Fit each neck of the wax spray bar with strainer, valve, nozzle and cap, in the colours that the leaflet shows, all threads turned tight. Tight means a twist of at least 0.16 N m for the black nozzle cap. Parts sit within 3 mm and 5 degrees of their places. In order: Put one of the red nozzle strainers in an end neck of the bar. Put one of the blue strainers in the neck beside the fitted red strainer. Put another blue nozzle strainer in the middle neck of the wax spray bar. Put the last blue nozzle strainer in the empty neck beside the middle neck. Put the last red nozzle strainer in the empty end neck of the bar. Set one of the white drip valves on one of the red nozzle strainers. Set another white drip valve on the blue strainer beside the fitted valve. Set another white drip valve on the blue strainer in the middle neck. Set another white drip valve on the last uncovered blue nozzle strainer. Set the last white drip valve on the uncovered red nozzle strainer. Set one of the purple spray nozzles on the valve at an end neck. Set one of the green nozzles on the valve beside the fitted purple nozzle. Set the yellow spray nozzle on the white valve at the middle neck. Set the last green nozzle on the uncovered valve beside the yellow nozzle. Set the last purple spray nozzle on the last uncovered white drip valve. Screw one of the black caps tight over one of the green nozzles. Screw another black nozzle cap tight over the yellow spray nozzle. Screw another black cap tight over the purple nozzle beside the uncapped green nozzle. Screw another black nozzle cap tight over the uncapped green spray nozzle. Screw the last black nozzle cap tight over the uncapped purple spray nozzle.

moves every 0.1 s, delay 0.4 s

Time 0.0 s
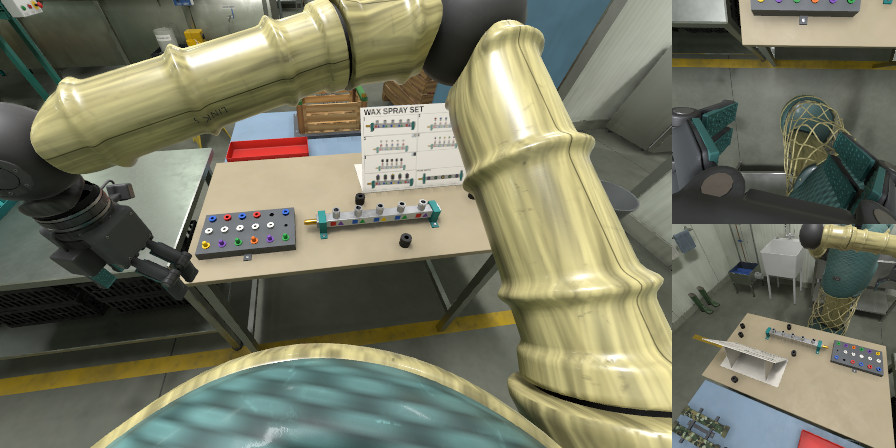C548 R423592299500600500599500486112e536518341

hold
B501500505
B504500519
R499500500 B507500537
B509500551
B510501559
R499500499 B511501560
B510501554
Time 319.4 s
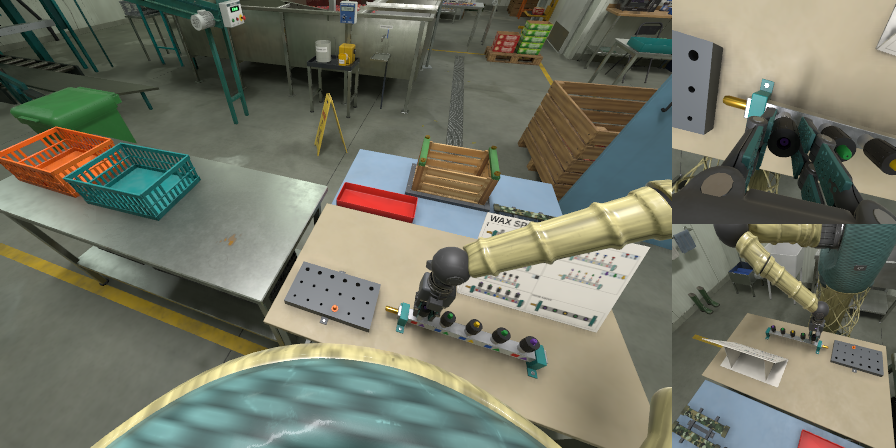C548 R562682328500600500595500468030e650543307

R499501500
R499502500
hold
R500501500
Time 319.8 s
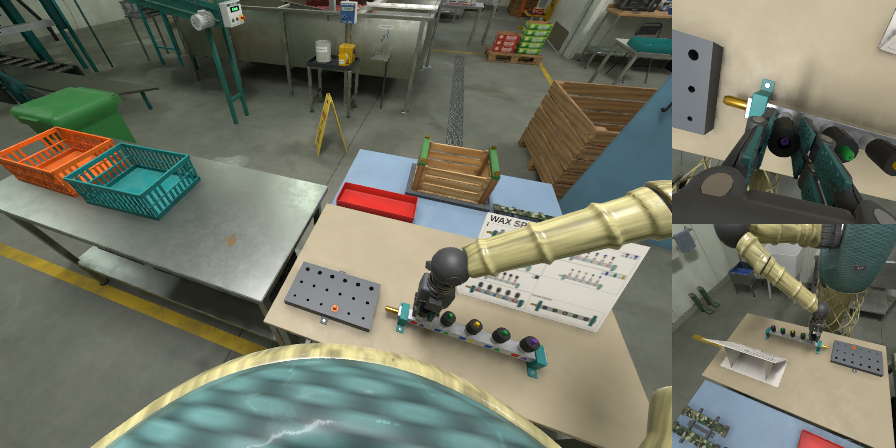C548 R562682328500600500595500467030e650544308

R500501500
R500502500
hold
R499501500
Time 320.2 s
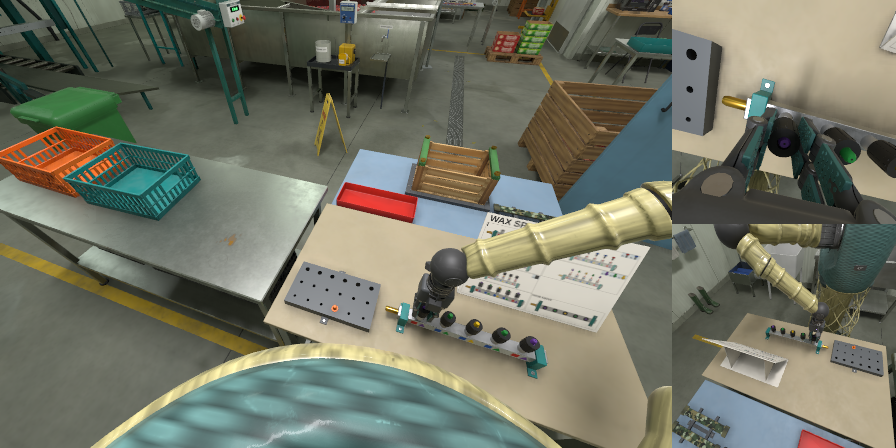C548 R562683328500600500595500467030e650544308

R499501500
R499502500
R500503500
hold
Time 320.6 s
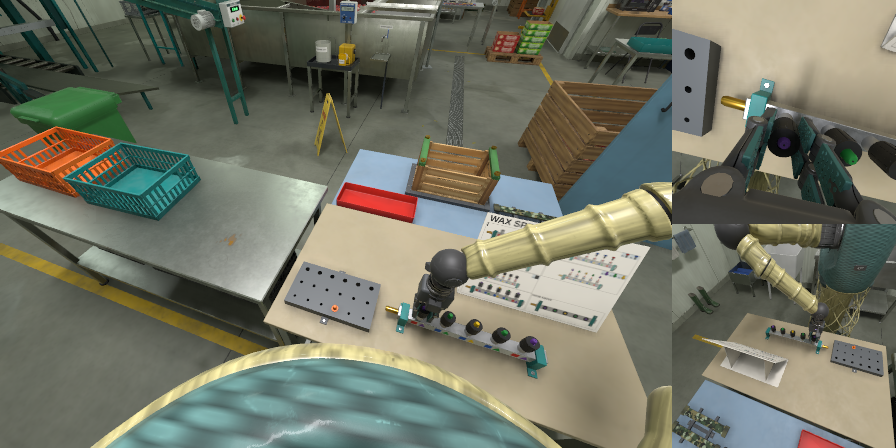C548 R562684328500600500595500467030e650545308

R500502500
R500502500500500500500
R500502500500500499500
hold
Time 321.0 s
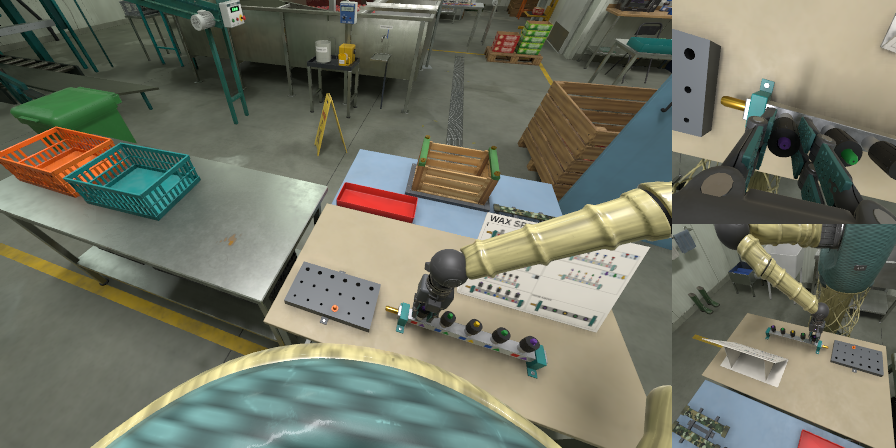C548 R562684328500600500595500467030e650545309

R500500500500500500500
hold
hold
hold
hold
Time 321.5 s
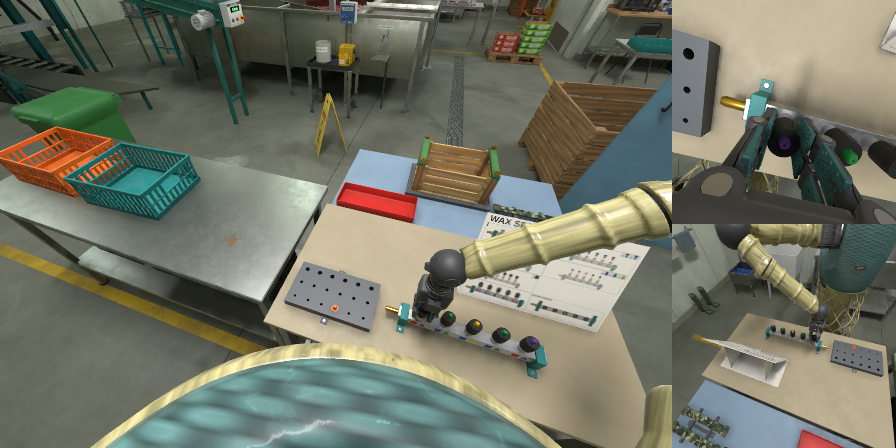C548 R562684328501600500595499467030e650545309

R498497499
R498496499500500501500
R498496500
hold
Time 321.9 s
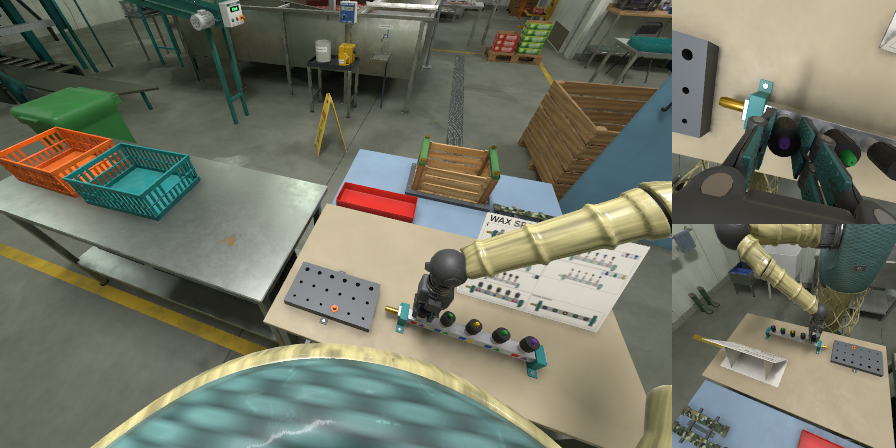C548 R563684328501600500594499467030e649545309

R499496500
hold
hold
hold
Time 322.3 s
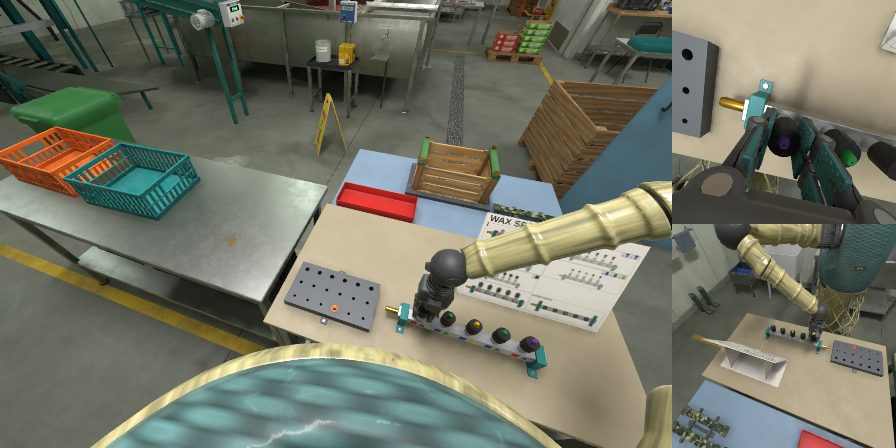C548 R562684328500600500595500467030e649544308

hold
R499500500
R499501500
R500503500
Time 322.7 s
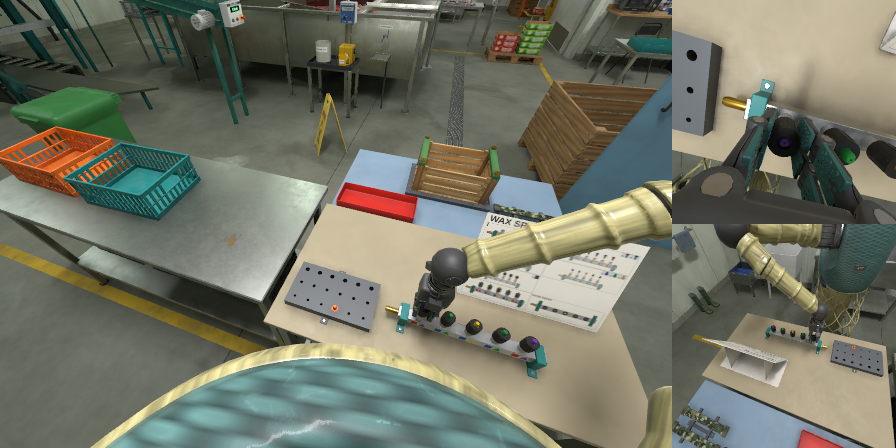C548 R562683328500600500595500467030e650544308

R500504500
R500500500500500500500
R500498500500500500500
hold
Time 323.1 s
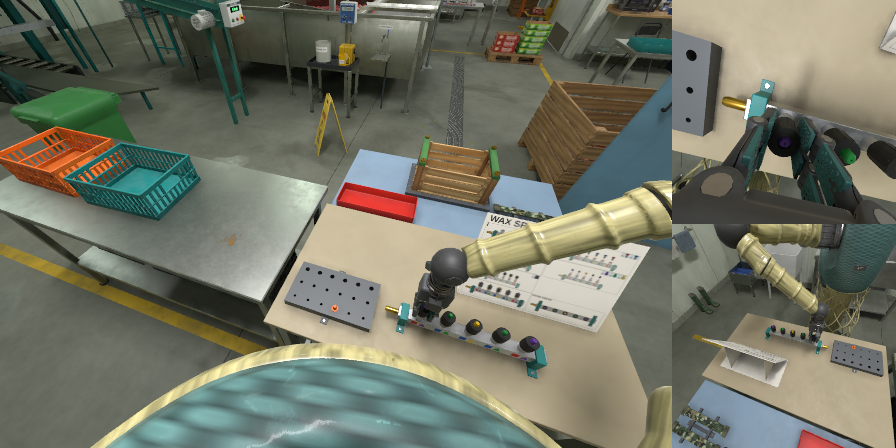C548 R562683328500600500594500467030e650544308

hold
hold
hold
R499500500500521500500
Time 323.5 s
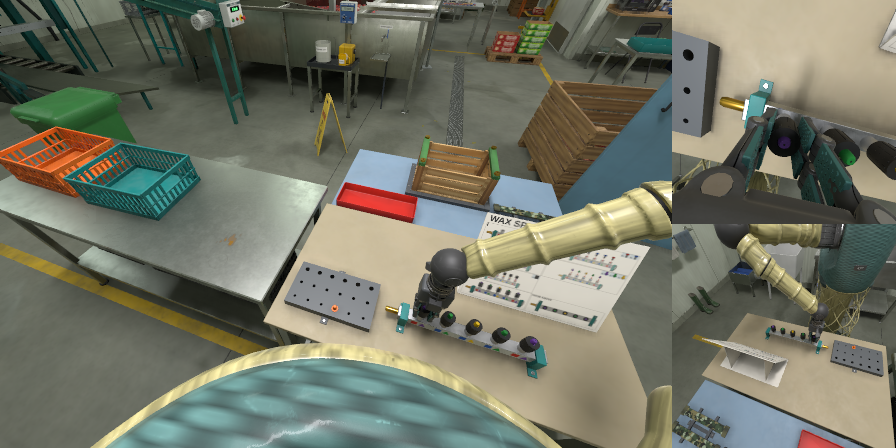C548 R563684328500600500594500467030e650544308

R499501500500542500500e513519491
R499501500500548500500
R499501500500549501500e513520489
R499500500500549500500e513520489
R499500500500549500500
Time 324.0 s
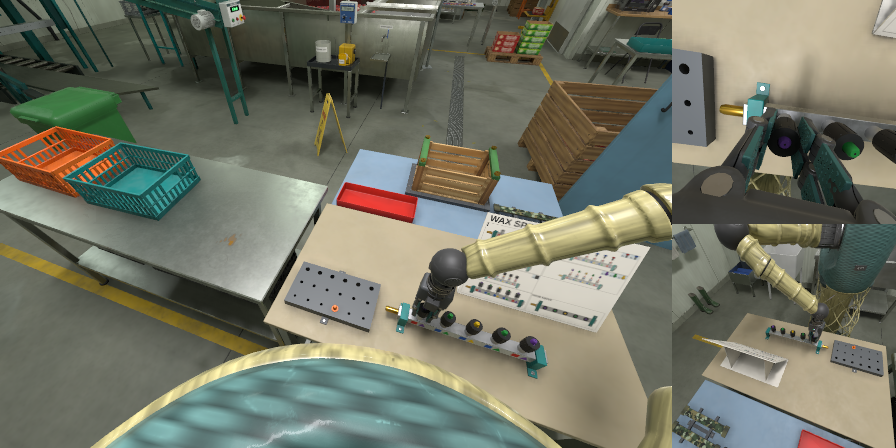C548 R563684328500600500580500439030e653548306

R500500500500549500500e510519490
R500500500500549500500
R500500500500549500500
R500500500500549500500e508517491
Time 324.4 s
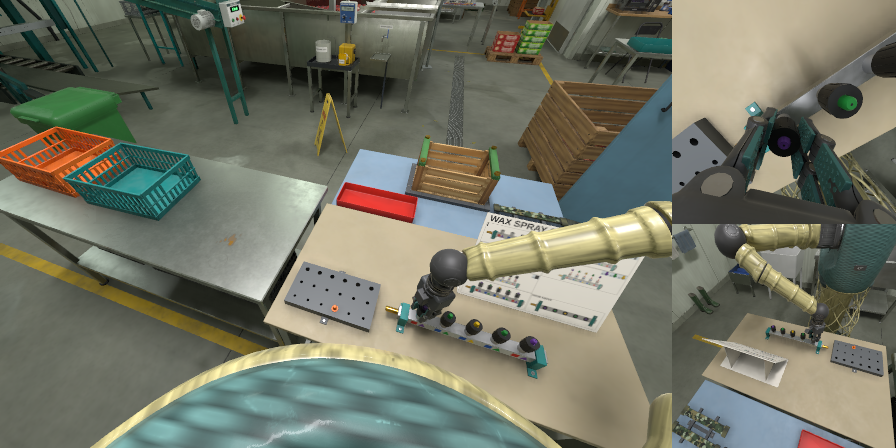C548 R563684328500600500517500401030e658556302

R500500500500549500500
R500500500499549500500
R500500499499549500500e506516492
R500500499500549500500
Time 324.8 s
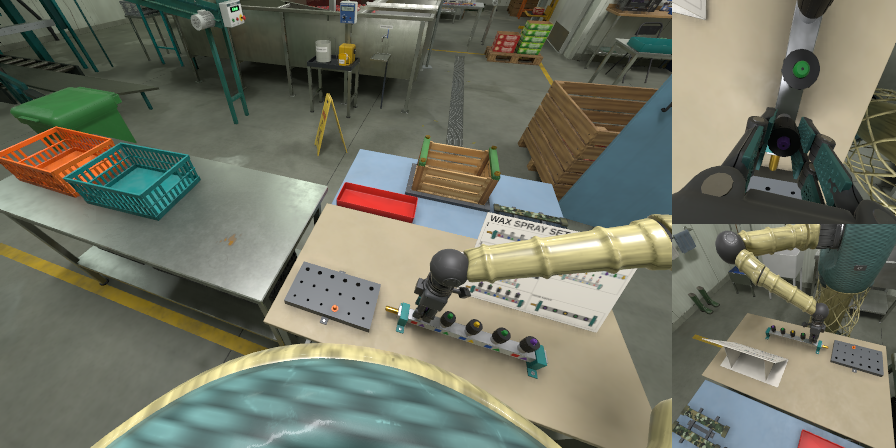C548 R563684328500600500445501417030e662564298

R500500499500549500500
R500500499499549501500
R500500499499549501500e505514491
R500500499500549501500
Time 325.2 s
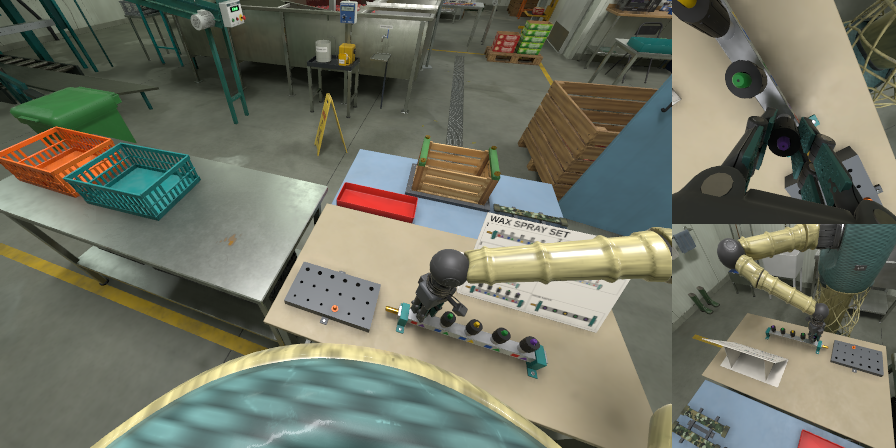C548 R563685328501600500403501477030e664571295

R500500499500549500500
R500500499500549501500
R499500499500549501500e504515491
R499500499500546500500
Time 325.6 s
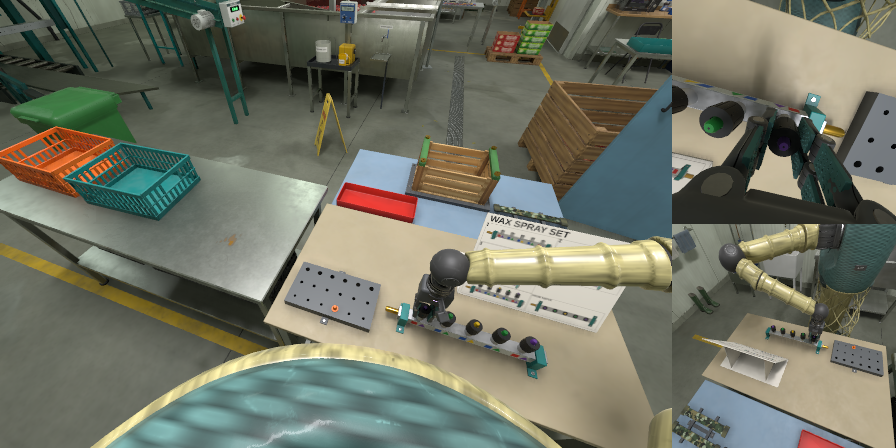C548 R563684328501600500414500550030e666576292

R499500499500528501500
R499500500500509501500
hold
R499500500500500500500
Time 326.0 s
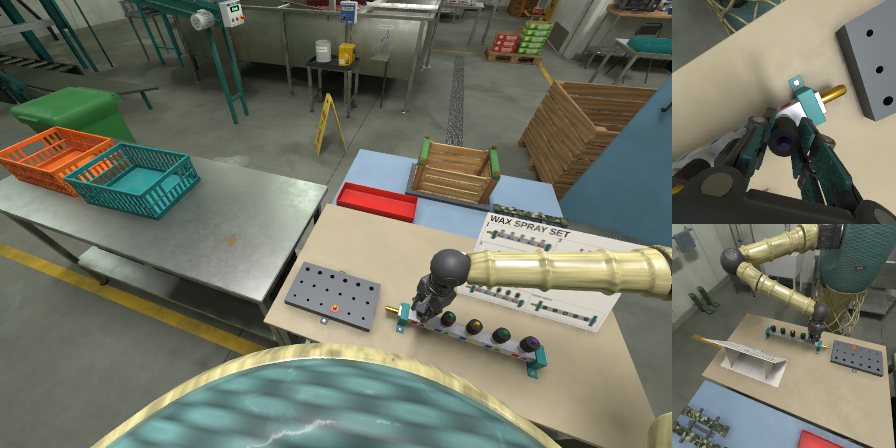C548 R562684328500600500470500595030e667581289

hold
hold
R499500500500500500513
hold
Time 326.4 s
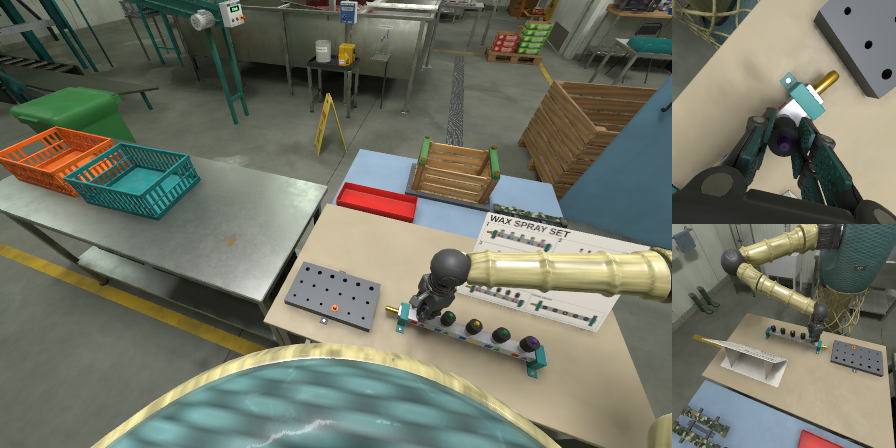C548 R563684328500600500478500597030e668581289

hold
hold
R500499499500496500500
R500499499500478500500
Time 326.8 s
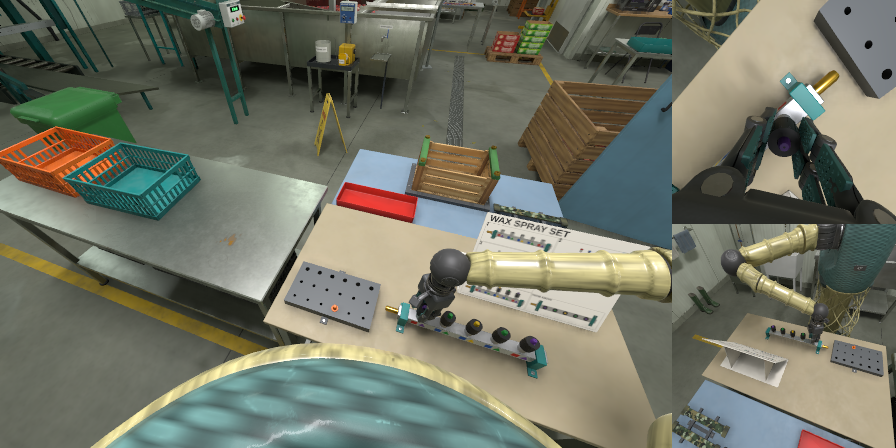C548 R562684328500600500478500598044e668581289

R499500500500459500500
R499500501500451500500e497490506
R499499500500449500500
R500500500500448500500
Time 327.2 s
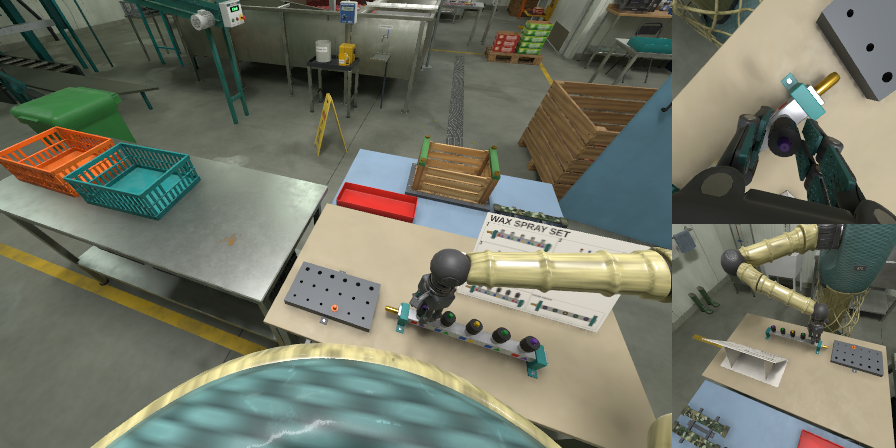C548 R563684328500600500464500593043e667580290

R500500500500449500500e496490506
R499499500500449500500
R499499500500449500500
R499499500500449500500
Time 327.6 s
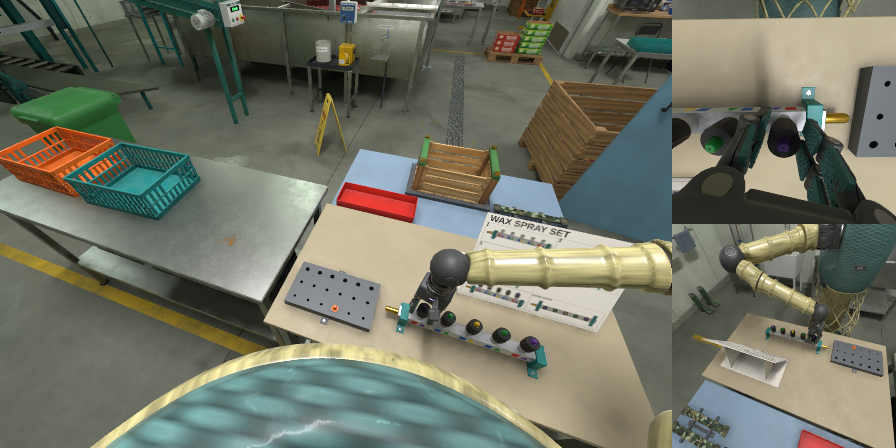C548 R562684328500600500409500541043e666574293

R499500500500449500500
R500500500500449500500e496487506
R500500500500449500500
R499500500500449500500
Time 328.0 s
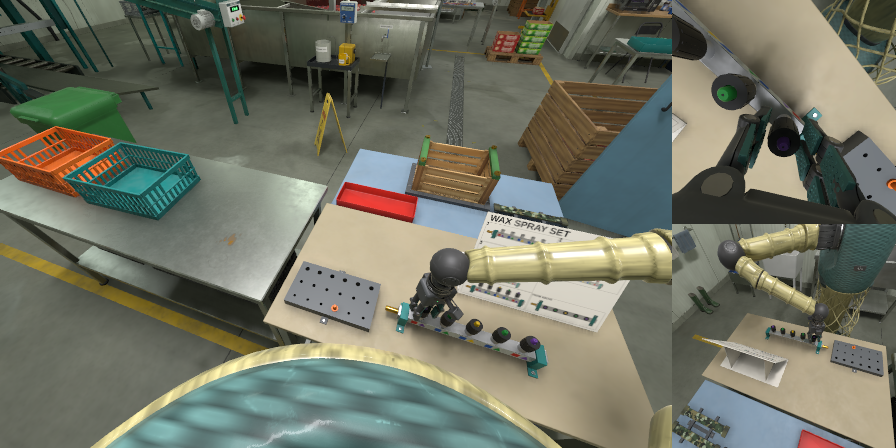C548 R562684328500600500406500465043e664568296

R499499500500449500500e493484508
R499499500500449500500
R500499500500449500500
R500500500500449500500e489483510
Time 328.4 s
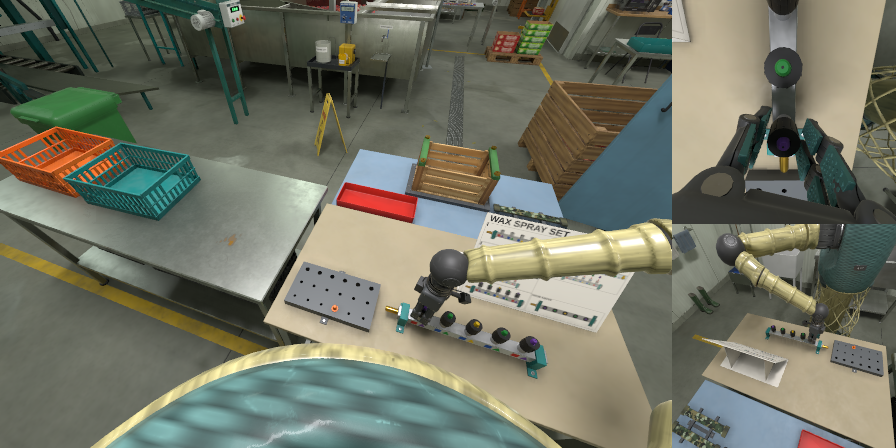C548 R562685328500600500459500409043e660562300

R499500500500449500500
R499500500500449500500
R499499500500449500500e488480510
R499499500500448500500
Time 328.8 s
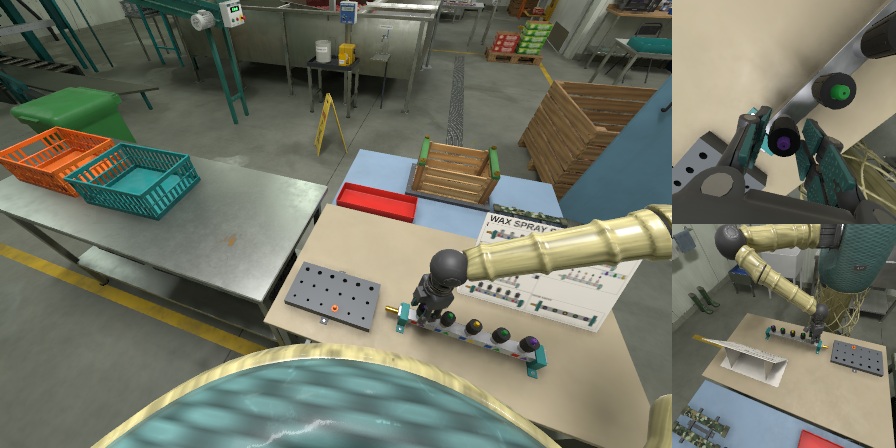C548 R563684328500600500536500407043e657555303

R500500500501448500500
R500500500501449500500e482479512
R499499500500453500500
R499499500500471500500e488488507
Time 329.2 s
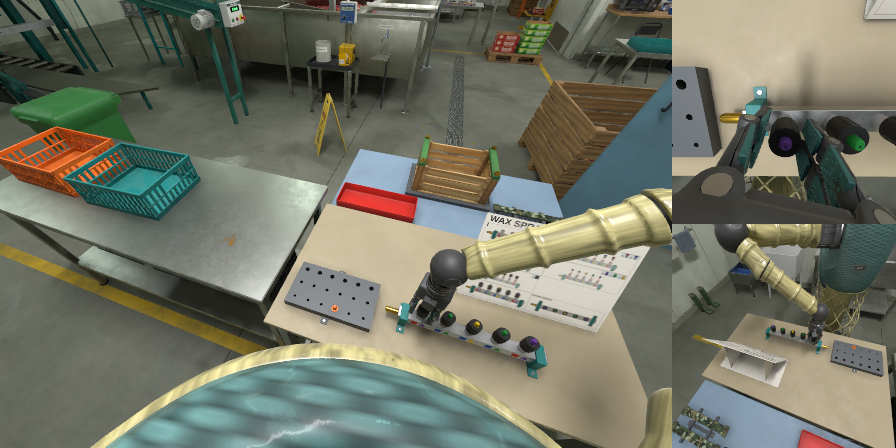C548 R562684328500600500592500460043e650546308

R499499500500490500500
R500500499
R500500500500500500477
hold
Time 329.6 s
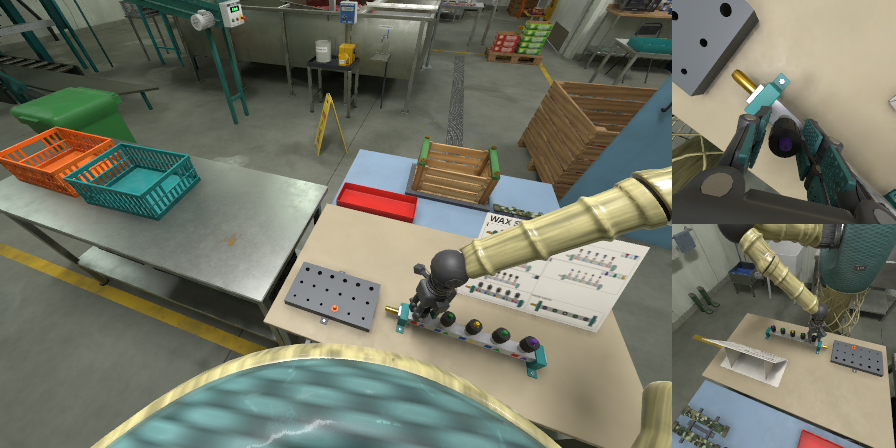C548 R563684328499600500597500523043e644538312

hold
hold
R498500500500504500500
R498500500500523500500
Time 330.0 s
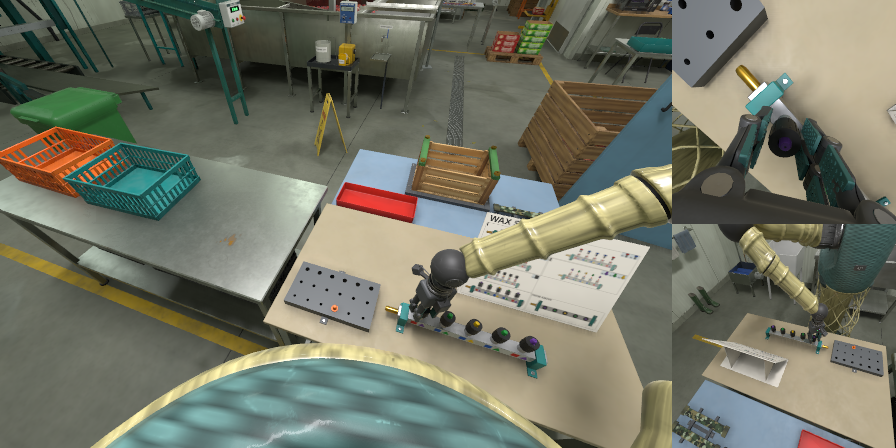C548 R563684328500600500597500525031e643537312

R498500500499543500500e518520489
R499500500499552500500
R499500499500554500500e519524487
R498500500500553500500
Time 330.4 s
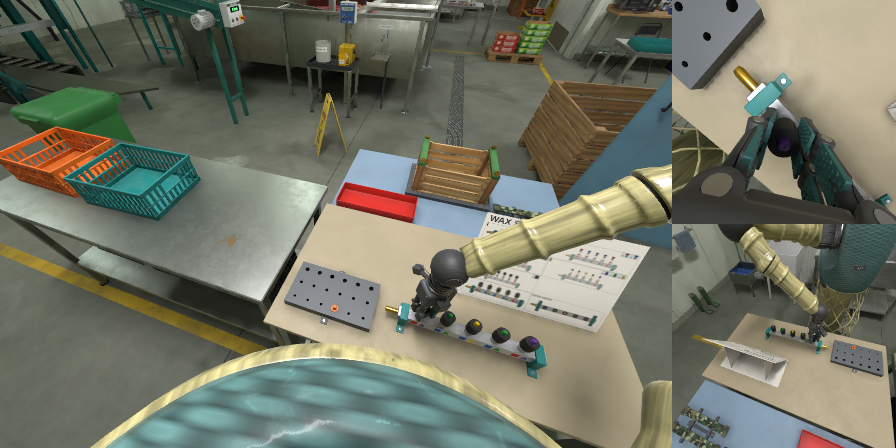C548 R563684328500600500599500510030e645539311

R498500500499553500500e515523489
R498500500499554500500
R499500500500554501500
R499500500500553501500e512520488
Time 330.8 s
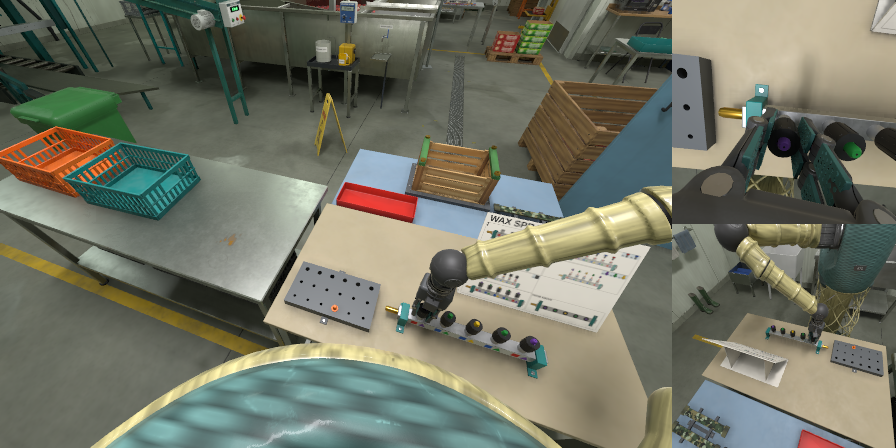C548 R563684328500600500577500436030e653549306

R499500500499553500500
R499500500499553501500e510520489
R499500500500553501500
R499500500499553501500e508517490
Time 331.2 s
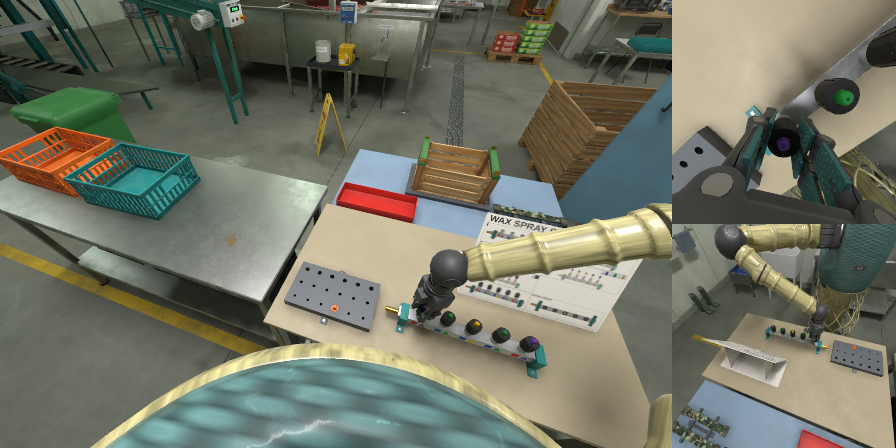C548 R563685328501600500505500400030e658558301

R499500500499553501500
R499500500500552501500e507517490
R499500500500551501500
R499500500500550501500e507516490
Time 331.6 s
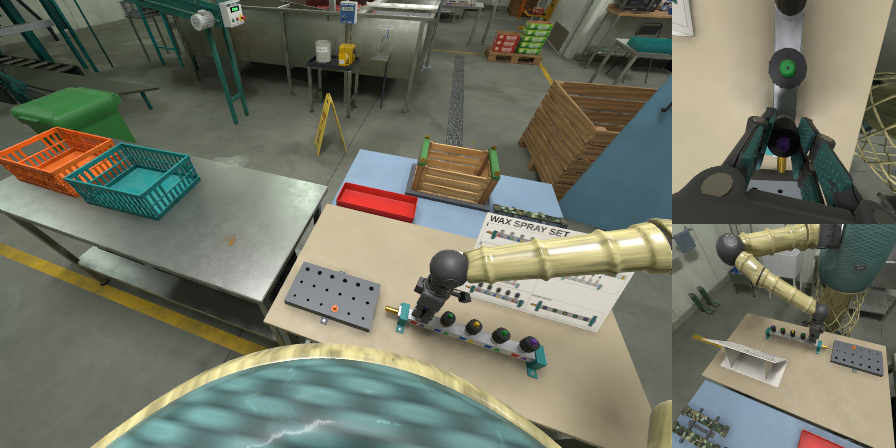C548 R563685328501600500431501428030e662566298

R500500500500550501500
R500500500500551501500
R500500500500551501500
R500500500500550501500e505515490
